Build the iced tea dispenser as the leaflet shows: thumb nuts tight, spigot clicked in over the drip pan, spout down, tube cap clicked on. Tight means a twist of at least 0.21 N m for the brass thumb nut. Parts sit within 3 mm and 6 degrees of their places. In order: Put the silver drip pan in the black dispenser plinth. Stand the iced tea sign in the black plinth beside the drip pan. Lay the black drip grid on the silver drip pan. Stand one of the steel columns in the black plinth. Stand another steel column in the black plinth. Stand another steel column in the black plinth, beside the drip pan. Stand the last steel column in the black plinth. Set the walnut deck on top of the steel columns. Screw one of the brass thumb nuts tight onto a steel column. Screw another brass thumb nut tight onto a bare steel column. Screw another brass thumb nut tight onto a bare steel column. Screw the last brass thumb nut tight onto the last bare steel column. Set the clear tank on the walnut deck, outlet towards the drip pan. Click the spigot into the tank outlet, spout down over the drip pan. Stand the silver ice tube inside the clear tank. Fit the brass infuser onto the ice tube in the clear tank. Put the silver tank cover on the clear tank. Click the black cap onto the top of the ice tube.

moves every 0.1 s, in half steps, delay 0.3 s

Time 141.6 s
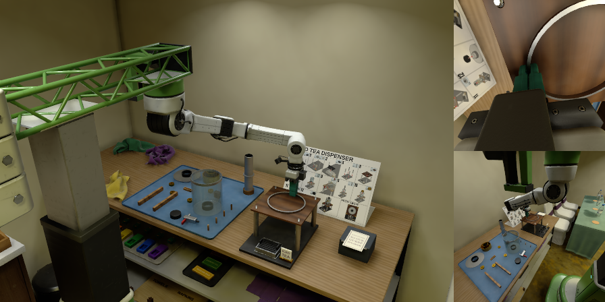C525 R569737622499600498448498415006e492664649

R498502498500500500514
hold
hold
hold
hold
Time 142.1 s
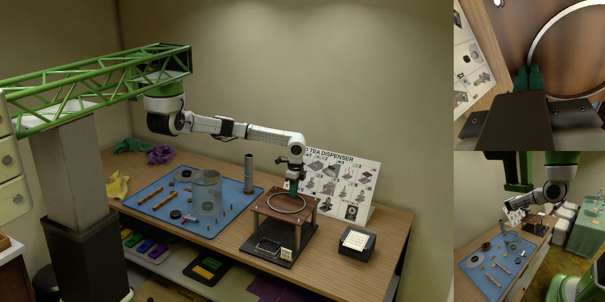C525 R569737622499600498448498414006e492664649

hold
hold
hold
R497482506e497486510
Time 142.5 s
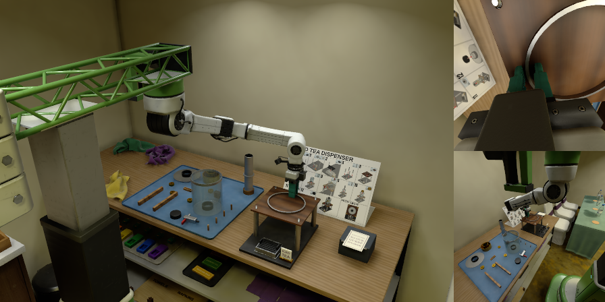C525 R568737622499600498448498415019e492664648

R488464515500498500523e485478520
R463464536500492500500e460482533
R439478557500484500500e432494542
R425490573500474500500e414500546
